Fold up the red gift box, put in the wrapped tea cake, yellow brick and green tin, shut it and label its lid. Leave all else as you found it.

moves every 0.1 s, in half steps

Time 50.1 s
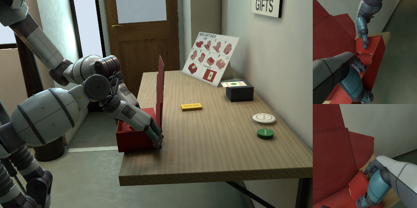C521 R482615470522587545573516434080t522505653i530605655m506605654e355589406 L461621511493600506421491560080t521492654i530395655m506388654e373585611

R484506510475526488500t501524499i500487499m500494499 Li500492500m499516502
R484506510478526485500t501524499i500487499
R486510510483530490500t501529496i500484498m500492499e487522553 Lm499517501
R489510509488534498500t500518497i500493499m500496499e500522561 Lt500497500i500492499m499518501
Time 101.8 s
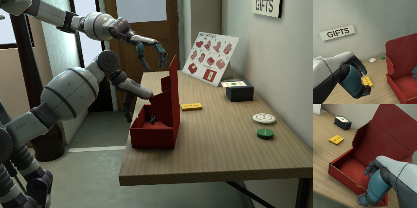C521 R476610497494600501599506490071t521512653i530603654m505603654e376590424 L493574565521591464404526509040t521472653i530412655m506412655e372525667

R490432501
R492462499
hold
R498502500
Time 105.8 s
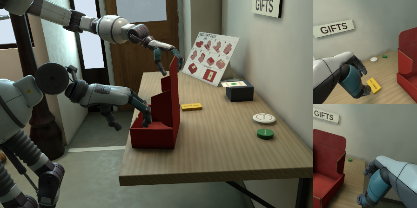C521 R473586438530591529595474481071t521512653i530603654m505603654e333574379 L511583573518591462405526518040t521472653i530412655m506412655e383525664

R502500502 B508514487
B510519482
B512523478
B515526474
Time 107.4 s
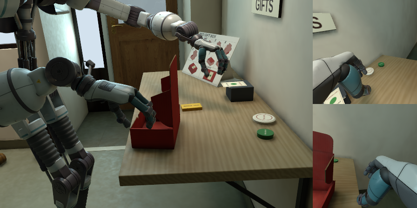C521 R478586440538591517583475451071t521512653i530603654m505603654e326574431 L560583553503591458417526549040t521472653i530412655m506412655e469525682

B515527473
B513524477
B511520481
B509516485
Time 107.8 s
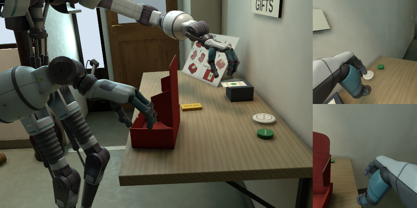C521 R479586440539591515580475445071t521512653i530603654m505603654e326574442 L568583548501591458420526555040t521472653i530412655m506412655e487525682

B506510490
B503506494
hold
hold
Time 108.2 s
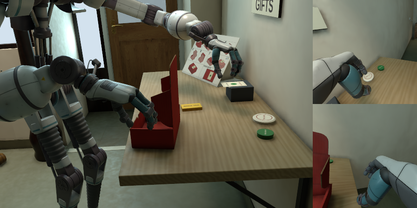C521 R480586439540591514578475443071t521512653i530603654m505603654e327574445 L571583545500591458422526557040t521472653i530412655m506412655e492525682

hold
hold
hold
hold
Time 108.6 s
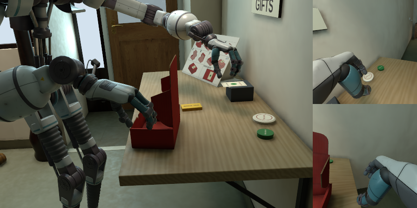C521 R479586439540591514578474443071t521512653i530603654m505603654e327574445 L570583546500591458422526556040t521472653i530412655m506412655e492525682

Lt500505501i500494501m500504497
Lt499517502i497480502m501521484
Lt500528501i494472500m502532461
Lt501531499i493468497m502526451
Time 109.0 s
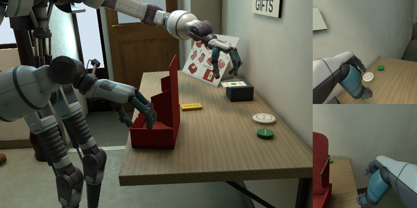C521 R479586439540591514578474443071t521512653i530603654m505603654e327574445 L570583546500591458422526556055t521489655i527392657m507435634e492525682

Lt501525496m502511464
Lt500514497i498489497m501501481
Li499497499m500500491
Lm500500495
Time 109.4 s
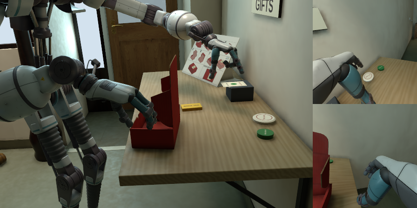C521 R479586439540591514578474443071t521512653i530603654m505603654e327574445 L570583546500591458422526556085t521513652i522371653m508446595e492525682

hold
hold
L514510486506504499500t500497501i500510502
L528520472510506499500t500494501i500513502
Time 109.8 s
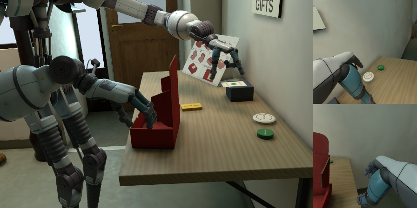C521 R479585440540591514578474443071t521512653i530603654m505603654e327574445 L572584544500592460423525558081t521512652i522377654m509446593e493525680

L538524463512508498500t500491501i500514501
L538524463514506498500t500490500i500511500
L537524465514506498500t500490500i500510500
L535524465514508498500t500490500i500505500
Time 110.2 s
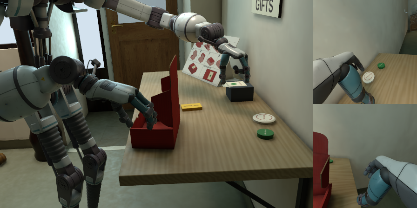C521 R479586439540591514578475443071t521512653i530603654m505603654e327574445 L579590537498595469426519564060t521499653i522392655m509446593e500529669

L535524467514508498500t500490500i500506500
L535524465512506498500t500497500i500502500
L537524465513506496500t500493500i500506500m500500498
L535526465515508496500t500499500i500496500m500499500
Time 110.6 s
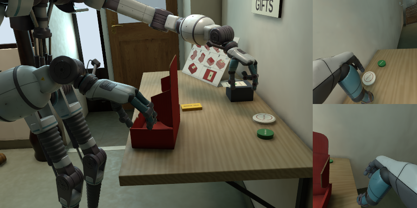C521 R479586439540591514578475443071t521512653i530603654m505603654e327574445 L587595530498598479430514570049t521491653i522397655m509446592e505531657

L535522465514508498500t500504500i500492500m500500501e529498437
L535524465514506498500t500501500i500497500m500500501e527498435
L535524465512506498500t500502500i500498500e524500433
L535524465512508498500t500501500i500498500
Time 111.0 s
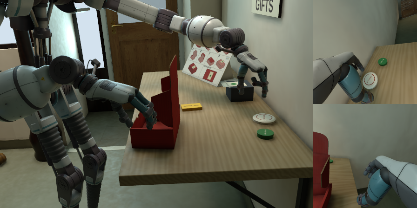C521 R479585439540591514578474443071t521512653i530603654m505603654e327574445 L594600523498599488434508575055t521493653i522391655m509446593e511531643

L535524465513508496500t500506500i500494500
L535526465515506496500t500508500i500492500
L535526465515506496500t500510500i500491500
L533522466512506498500
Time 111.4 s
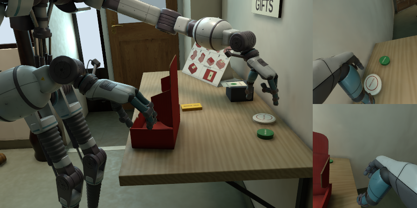C521 R479586439540591514578474443071t521512653i530603654m505603654e327574445 L601605517499600497438502579070t521503653i521380655m509446593e515531628

L519516478508504499500t500503500
L507506491504502499500
L502498502
hold
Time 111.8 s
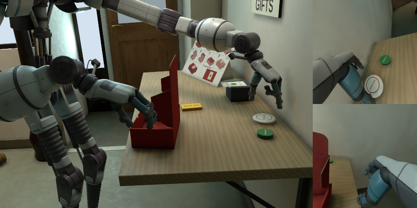C521 R479586439540591514578475443071t521512653i530603654m505603654e327574445 L603606515500600500439499580072t521505653i522379655m509446593e516531621

hold
hold
L502534498
L502562498
